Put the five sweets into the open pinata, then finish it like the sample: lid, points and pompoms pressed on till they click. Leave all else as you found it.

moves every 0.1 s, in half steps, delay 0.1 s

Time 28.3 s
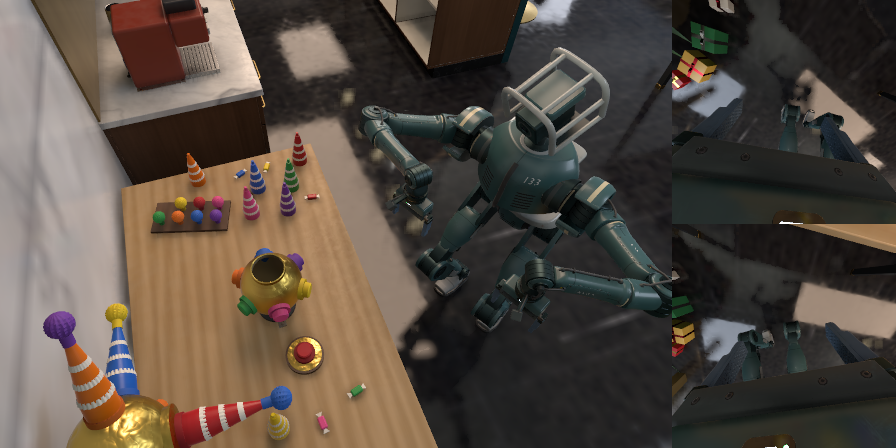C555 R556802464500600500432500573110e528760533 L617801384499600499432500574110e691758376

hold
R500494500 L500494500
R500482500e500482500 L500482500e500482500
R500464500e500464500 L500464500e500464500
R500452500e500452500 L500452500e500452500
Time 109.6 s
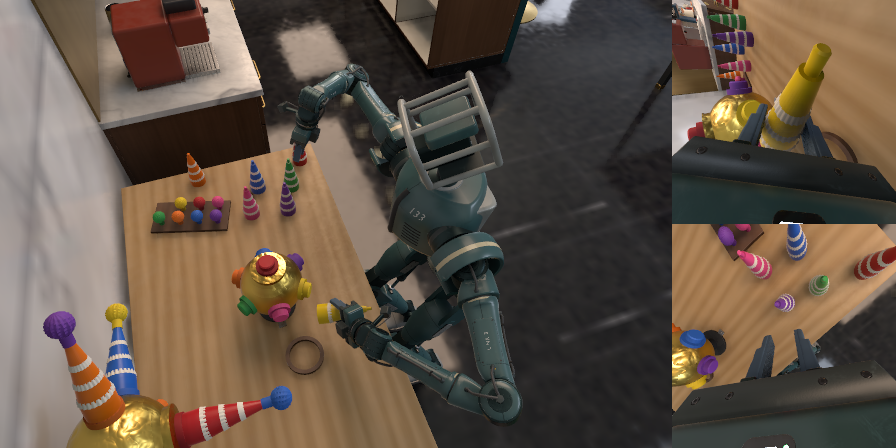C555 R468771507475597493529514595029e513749572 L495806394453555569511581443046e583761315

L507498552477534521500
L500498538483524515500
L499500524489516509500
hold
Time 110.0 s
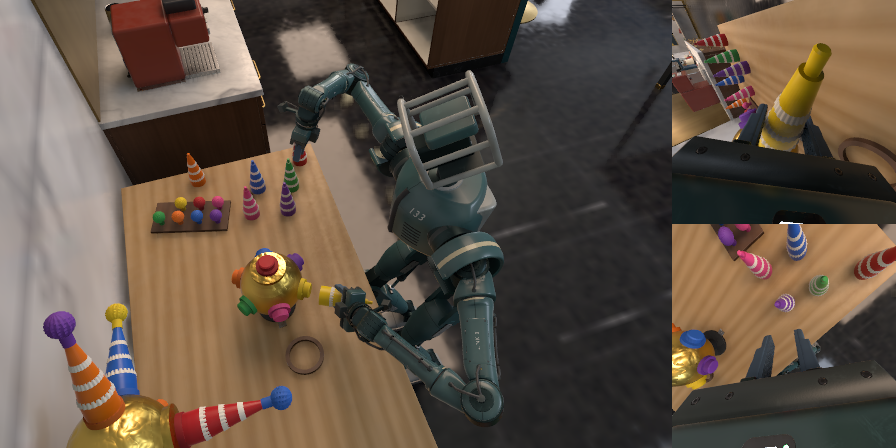C555 R468771507475597493529514595029e513749572 L496806403460560570487572431046e574761315

hold
L500500500
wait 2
L496500502
L490498503
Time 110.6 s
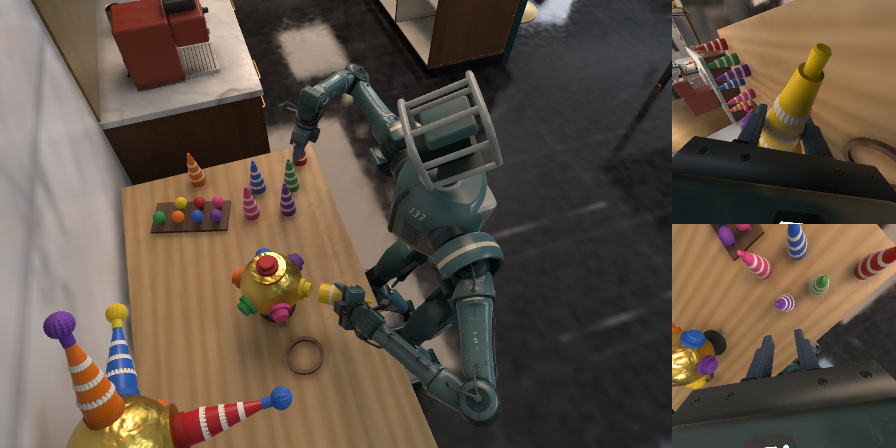C555 R468771507475597493529514595029e513749572 L496806404461560570485571431046e572762315

L482498505
L476498507500500502500
L474500504
L476500505
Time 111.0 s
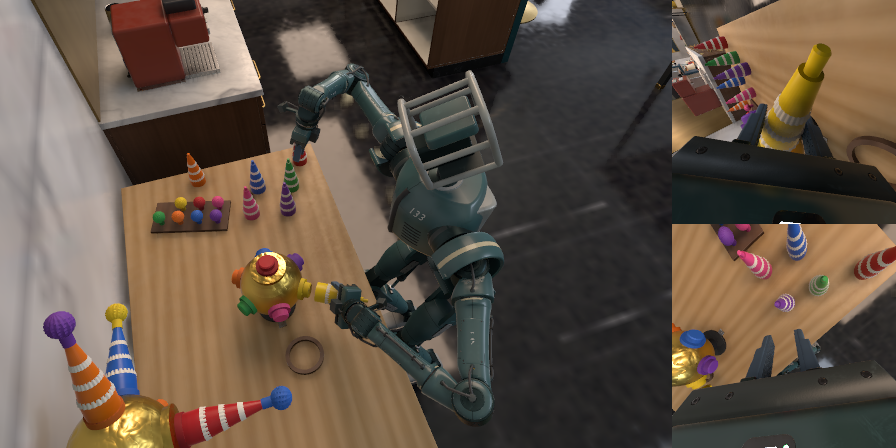C555 R468771507475597493529514595029e513749572 L493806405461560570485571431046e569762316

L478500505500498500500
L480500505
L480500505
L480500505
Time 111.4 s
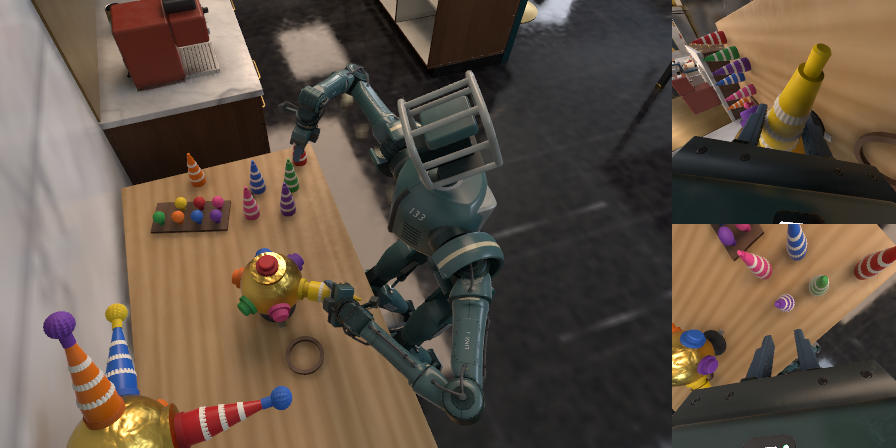C555 R468771507475597493529514595029e513749572 L488806406460560569485571431046e564763317

L480498505
L480498503
L480500503
L472498504
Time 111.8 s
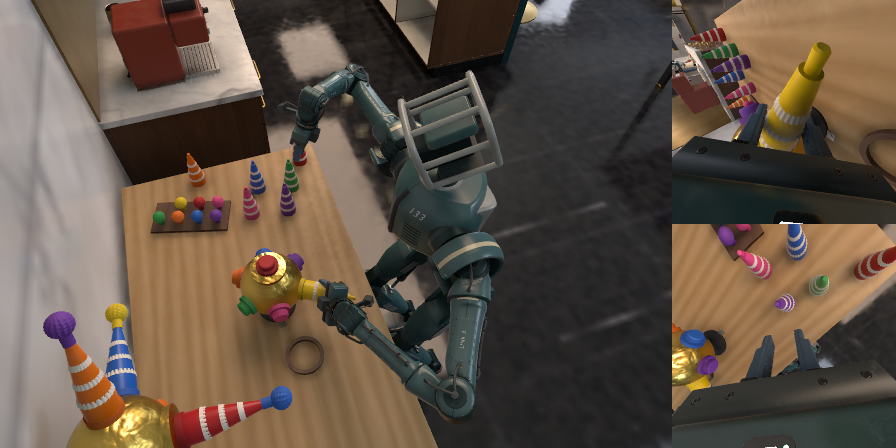C555 R468771507475597493529514595029e513749572 L485806407461560570486571431046e561764318

L468498504
L468498504
hold
hold
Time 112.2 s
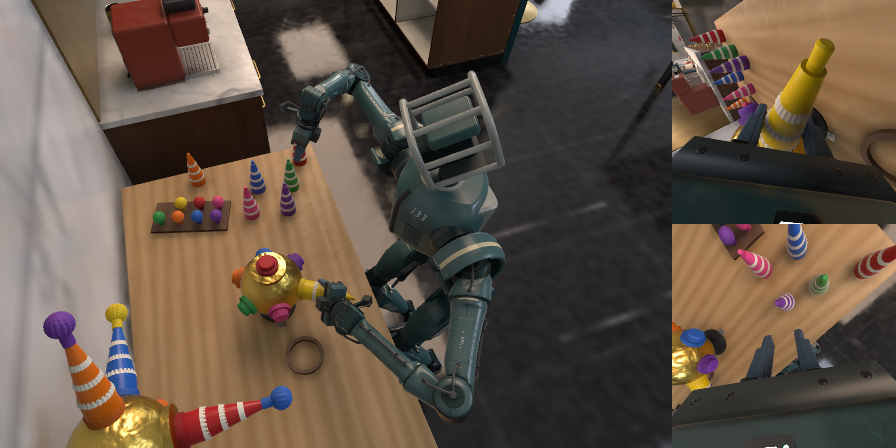C555 R469771506475597493528514595029e513749572 L484806407462561570486571431047e559764318

hold
L478498503500498504500
L486498501
L492498502500498502500
L498498502
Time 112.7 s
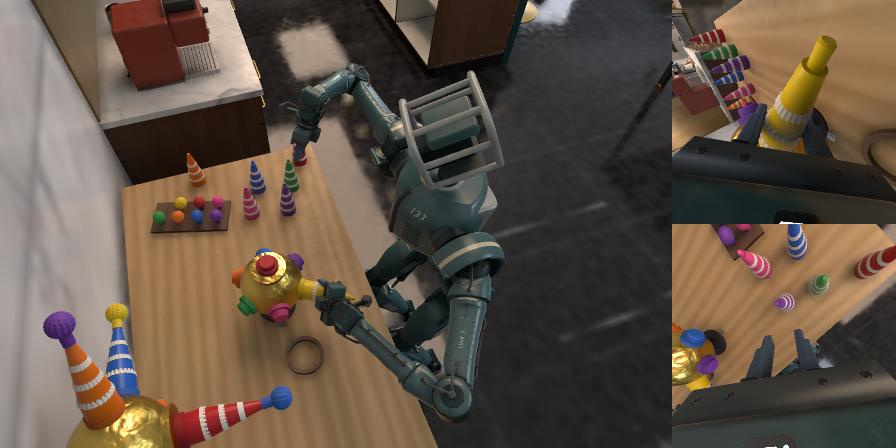C555 R468771507475597493529514595029e513749572 L484806407462561570486571431047e559764318

L500498500500500500500
L502500500
hold
hold
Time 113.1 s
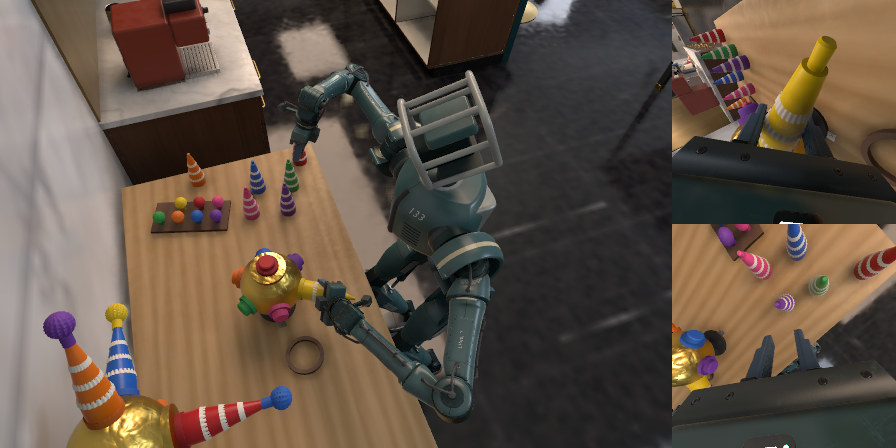C555 R468771507475597493529514595029e513749572 L484806407462561570486571431047e559764318

R493506512502500504540 L502500500500500500519
R486514527506498508540
R475530549509498517540
R461544560513498523535
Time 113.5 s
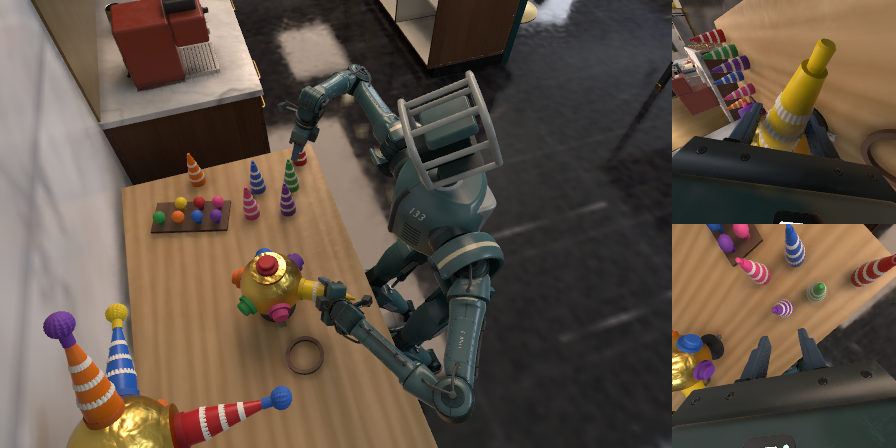C555 R466773510471596495527513595043e515750573 L484806407462561570486571431063e560764318

R448556561514498527500
R441564551516496527500 L502498498
R436570540518496529500 L507488488
R434570530518496529500 L513476475
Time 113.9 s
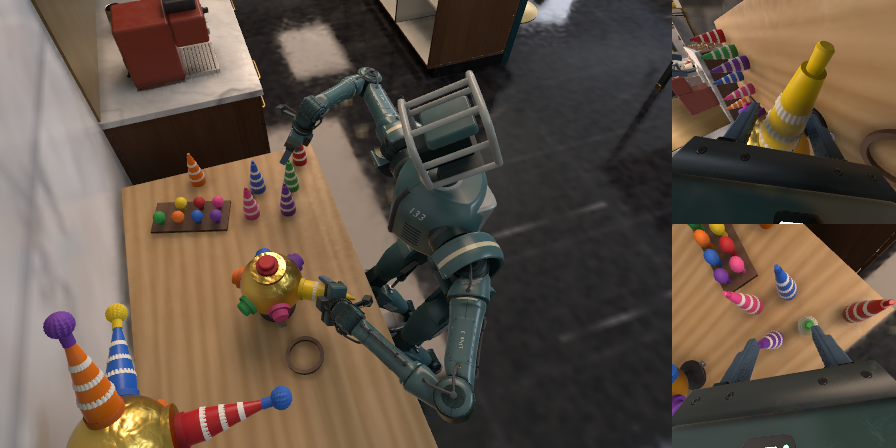C555 R455785522454589504523508597074e525755577 L485805407462561570486571431066e560764318

R439564523517498525500e498508500 L523462455500494494500e551474489
R447554515513498521500 L531452442503488486500e567468486
R461538510509498517500 L529458446505478474500
R478526505505498510500 L520472459506470464500
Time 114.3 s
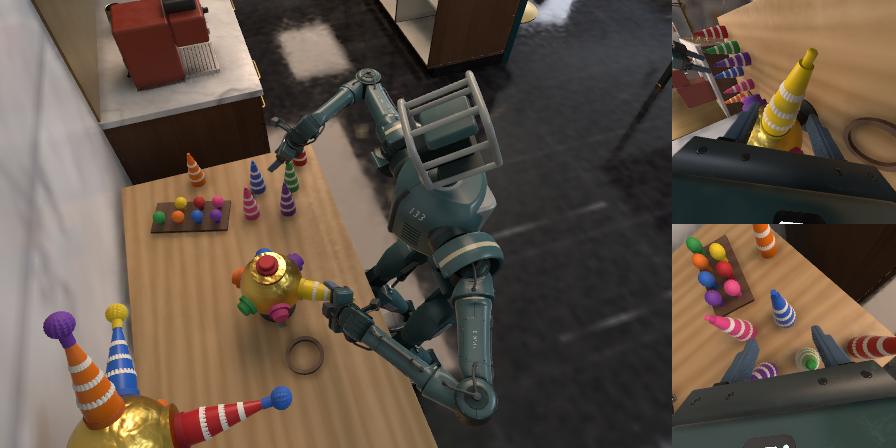C555 R443798526440579512521501598074e525757577 L490797397461562568495572431066e570759316

R488512501504500506500 L516484471506464460500
L516486473506462462500
L516486471506462462500
L514486471506462462500
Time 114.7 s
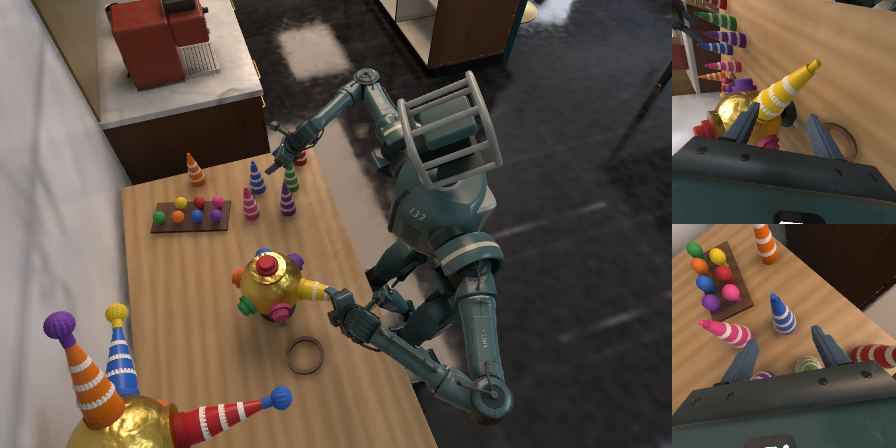C555 R440800526437577513520500598074e524757577 L493794391462568562527573437066e576756315

L514486473506460464500
L516486473504458466500
L516486473504458466500
L514486471506456468500
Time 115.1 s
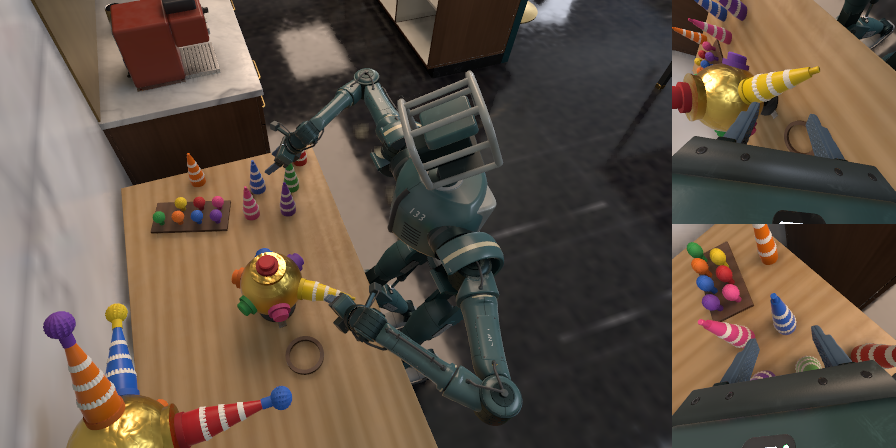C555 R441800526437577513521500598074e524757577 L497790385464576554564562455066e579754315

L514486471506456468500
L516486471504454470500
L516488471504454470500
L516488471506454472500
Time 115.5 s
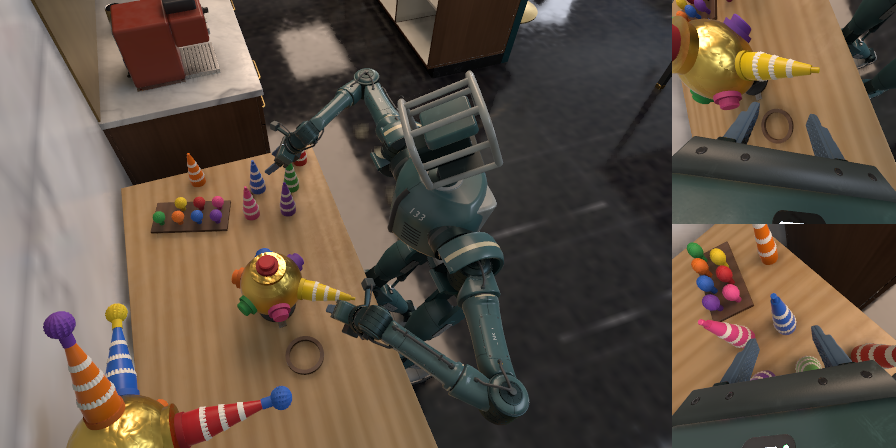C555 R441800526437577513521500598074e524757577 L500788379465582545587547483066e582753315

L516486471505454474500
L516486471503452474500
L516488473503452476500
L516488471503450478500
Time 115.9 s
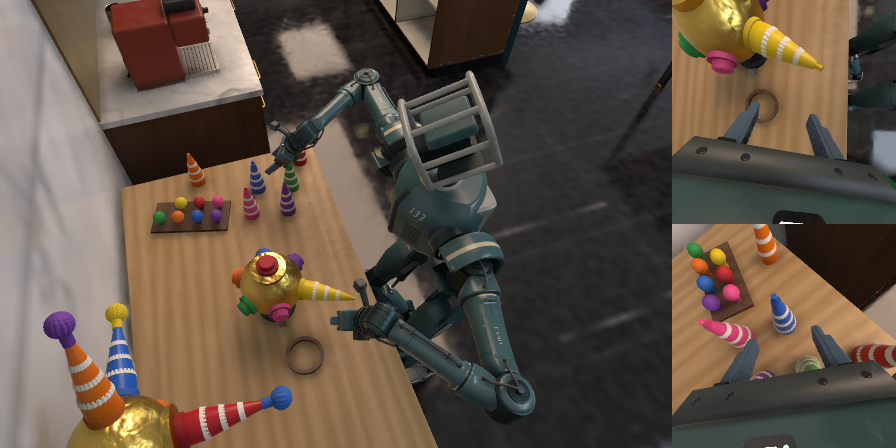C555 R441800526437577513521500598074e524757577 L503785373467587536594530515066e585752315

L516486471503450478500
L516486471503450478500
L516486471503450480500
L516486471503448482500
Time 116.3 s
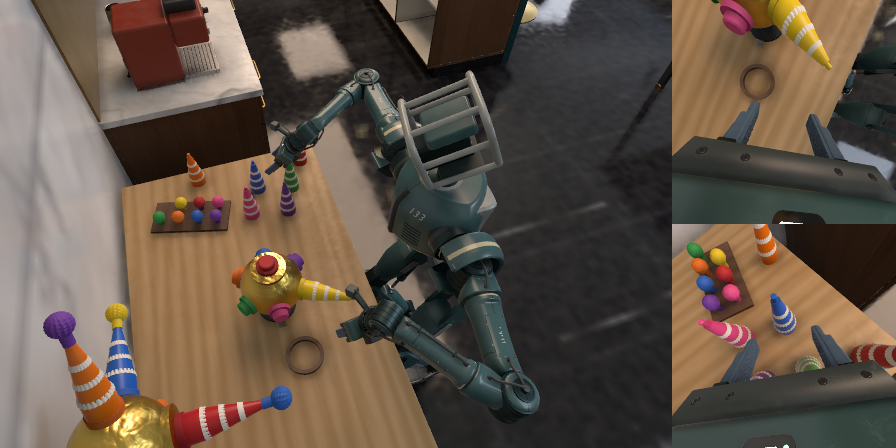C555 R441800526437577513521500598074e524757577 L507782367468591527586515549066e587751315

L516486471503448484500
L516486471501448486500
L516486469501448486500
L516486471501448488500
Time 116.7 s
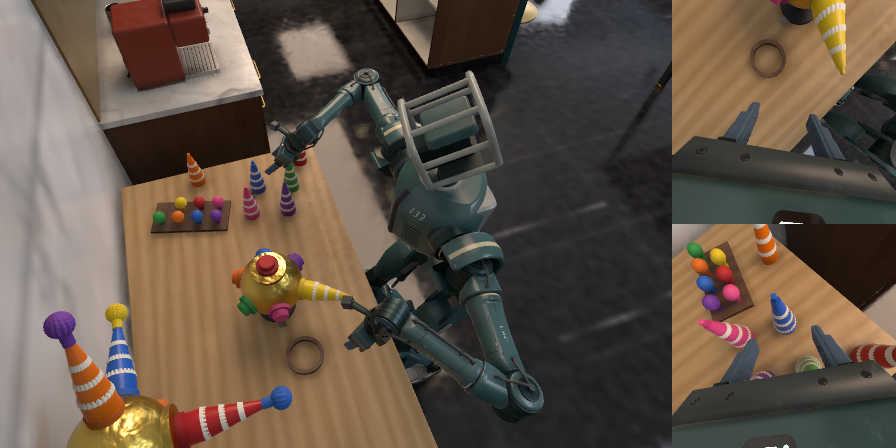C555 R441800526437577513521500598074e524757577 L510779360470594517563506578066e588751316

L516488471503448488500
L516486471501446490500
L516486469500446492500
L516486471500446494500e510494505
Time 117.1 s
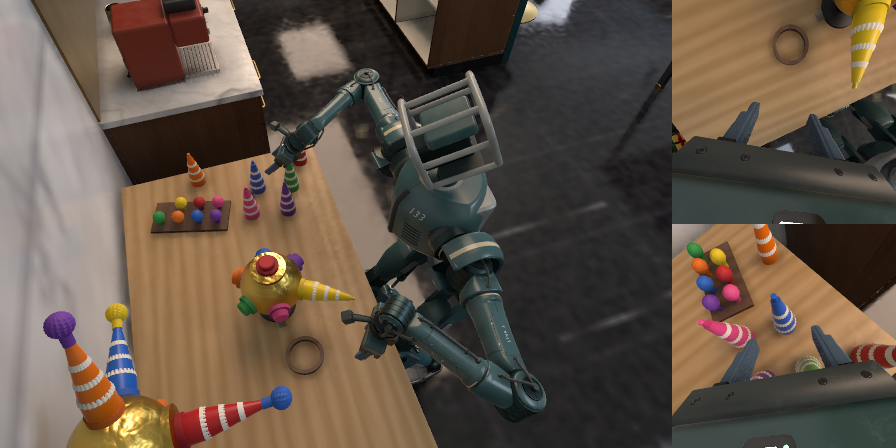C555 R441800526437577513521500598074e524757577 L513776354472596507529501596066e590750316

L516486471500446494500e512490503
L516484471500446496500e506494500
L514486473500450498500
L513490475500456498500
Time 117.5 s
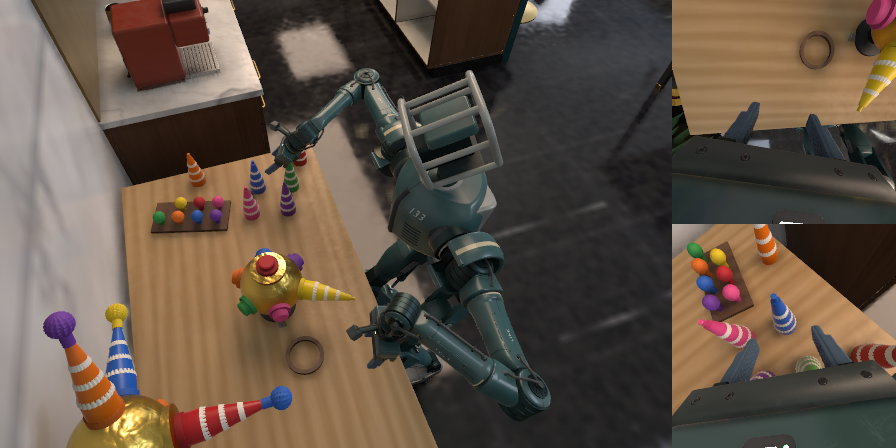C555 R441800526437577513521500598074e524756577 L517773348474597498491500600066e592749316

L509492482500468498500
L507494488500480500500
hold
L500500498498498500500
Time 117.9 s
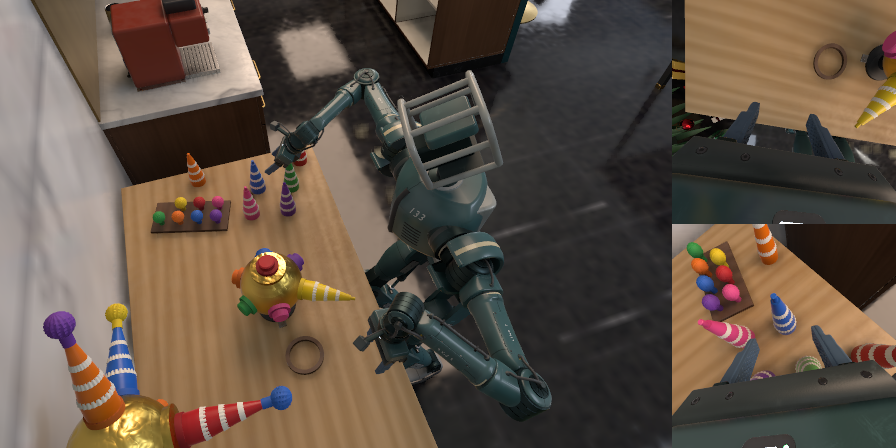C555 R441800526437577513521500598074e524756577 L519771345475597493471500596066e592749316

hold
hold
R490510501
R478524503
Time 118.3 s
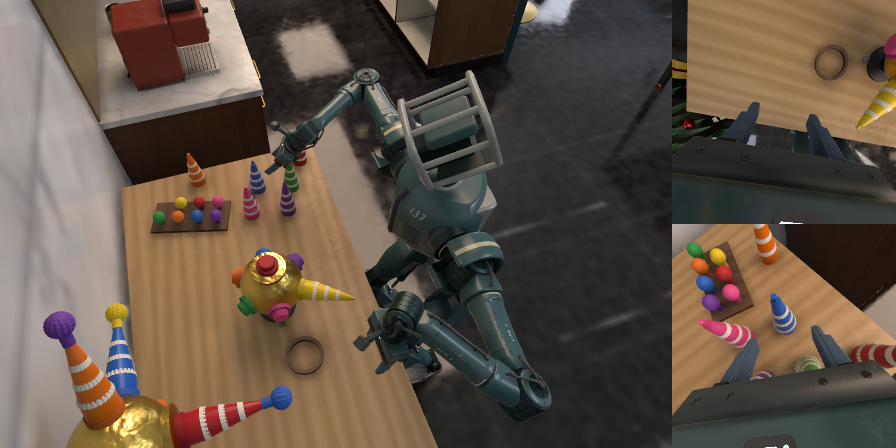C555 R440800526437577513521500598074e524756577 L519771345475597492471501596066e592749316

R466540504
R458550504 L500500500
R454556505
R453556509
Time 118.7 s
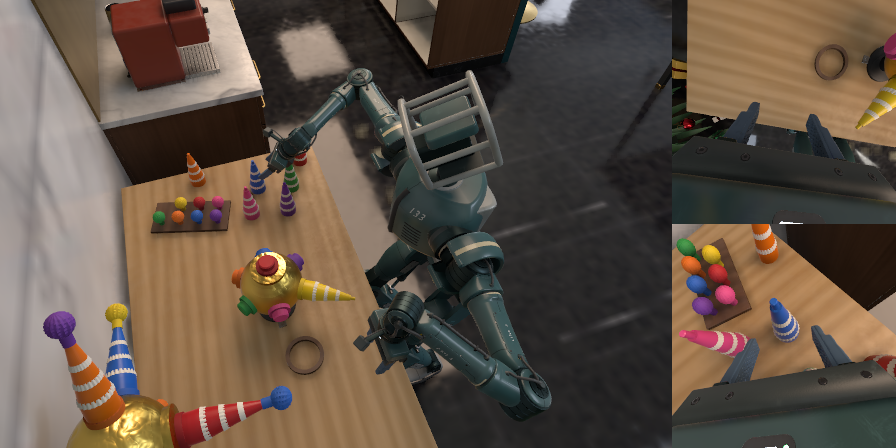C555 R433809527437577513521500598074e519755575 L519771345475597492471501596066e592749316

R455556509
R459550510
R469540508
R480524505
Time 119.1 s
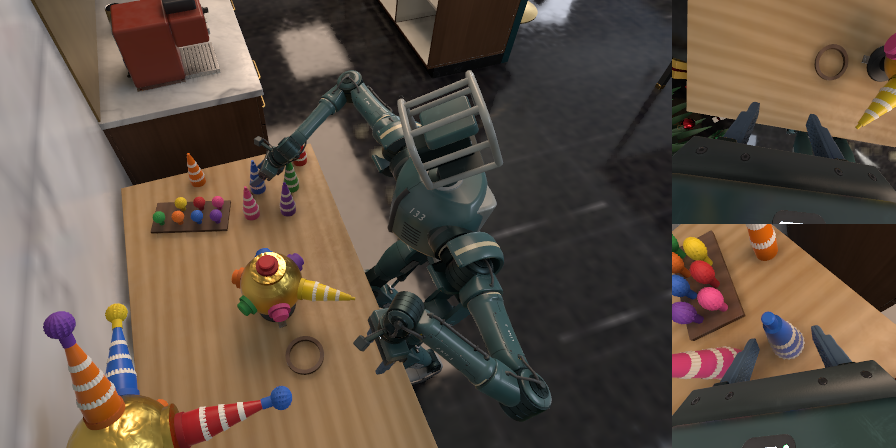C555 R425819528437577513521500598074e511755572 L519771345475597492471501596066e592749316

R490510501
R498504500
hold
R502500500500502500466
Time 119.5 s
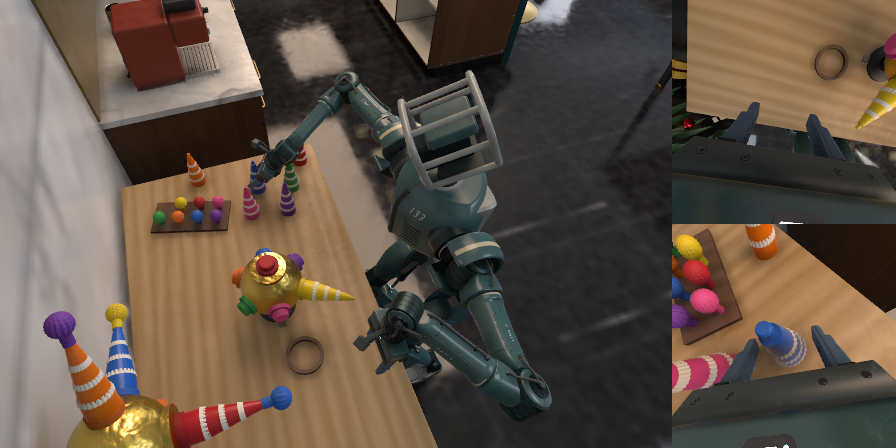C555 R422822529437577513521500598074e509755571 L519771345475597492471500596066e592749316

hold
R500498500500500500500
hold
hold
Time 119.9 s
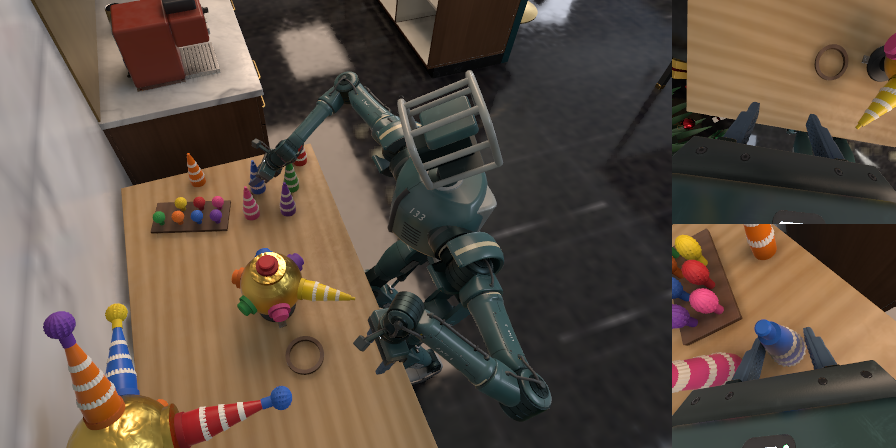C555 R422822529437577513521500598049e509755571 L519771345475597492471500596066e592749316

hold
hold
hold
R500482500
R500460500
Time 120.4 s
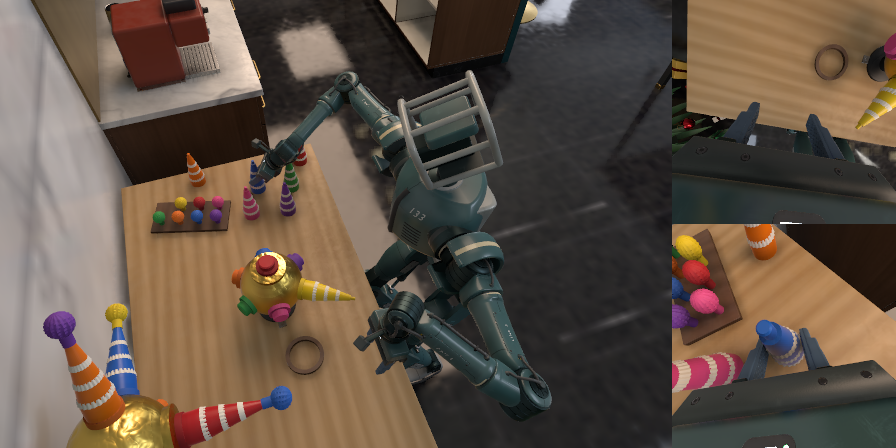C555 R422822529437577513521500598043e509755571 L519771345475597492471501596066e592749316

R498428500
R498404500
R500390498
R502390494496500498500
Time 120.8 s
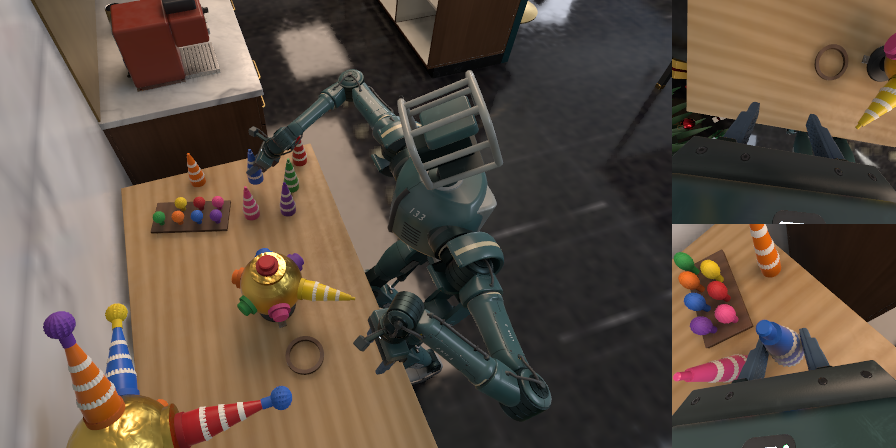C555 R422806529437577513521500598043e512754572 L519771345475597492471501596066e592749316

R509400476484502491500
R518410459469506484500
R526424439459508478500
R528438426453508475500e479476487
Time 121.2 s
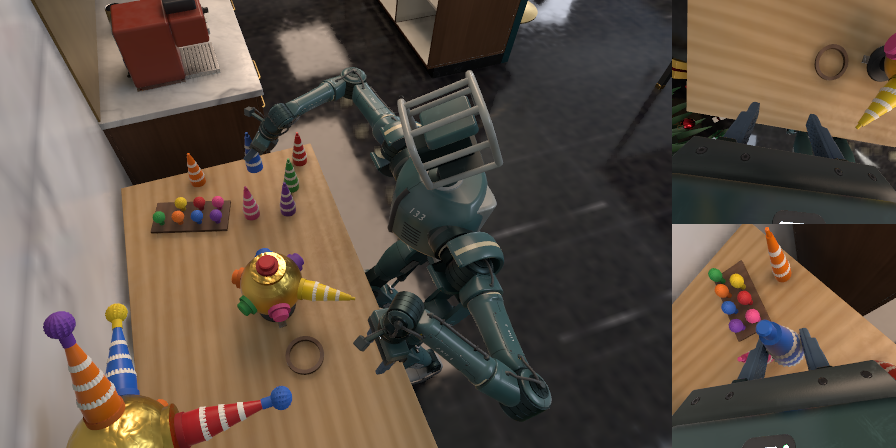C555 R425785523444582503524513596043e512752572 L519771345475597492471501596066e592749316

R527458411451508473500e475476485
R526472403451508475500e475480485
R522494397451508475500
R516512395449508475500
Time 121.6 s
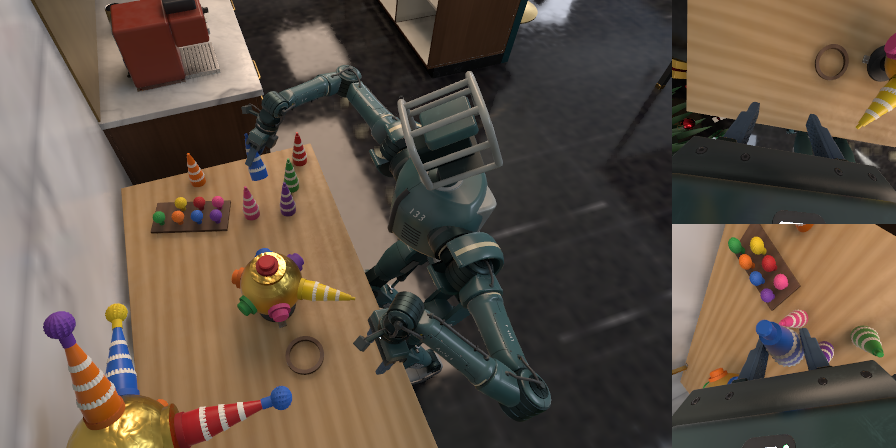C555 R431777505459588477534539586043e507748569 L519772345475597492471501596066e592750316

R510534398449510475500
R504546404449510477500
R501558410449510479500
R499562414449510479500
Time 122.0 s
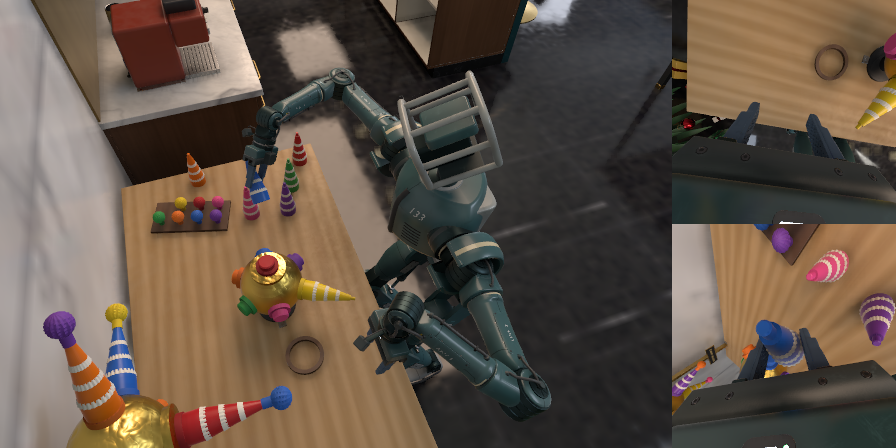C555 R433784484472581448548558566043e502748566 L519771345475597492471501596066e592749316

R499566416449508481500
R499568418449508481500
R498564426451508483500
R500556434457508485500
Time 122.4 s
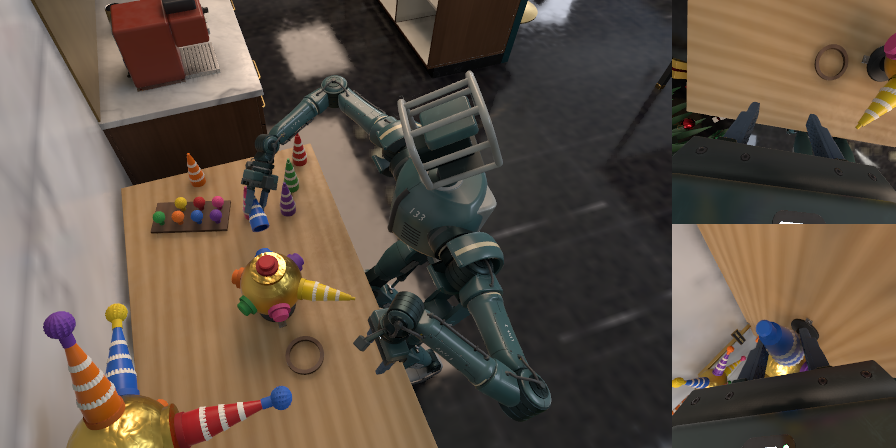C555 R433797467479561424561569539043e497753563 L519771345475597492471501596066e592749316

R501542452469506490500
R502526470480504495500
R501510486e494510494
R500504496498500500500e498500498
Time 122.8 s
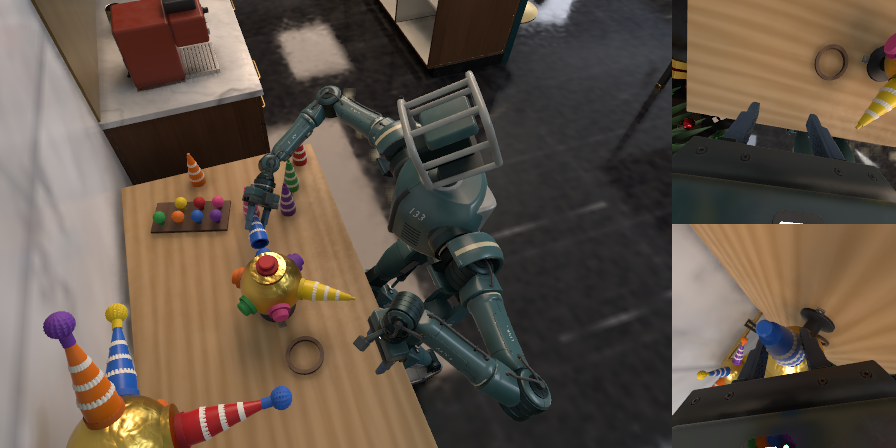C555 R433804457480546413567571522043e494761560 L519771345475597492471500596066e592749316

Re500498500
hold
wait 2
R502498494
R505498488498500500500
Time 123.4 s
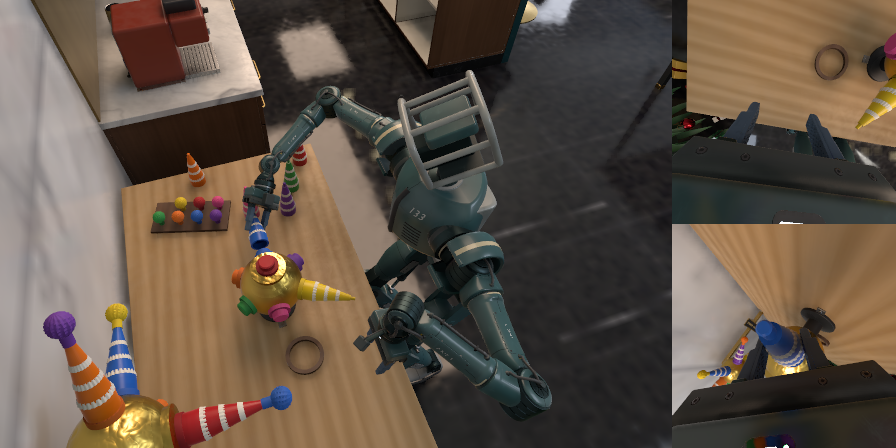C555 R433805457480546413567571522044e493761559 L519772345475597492471501596066e592749316

R509496482
R511496479498498500500
R509496475
R507496474
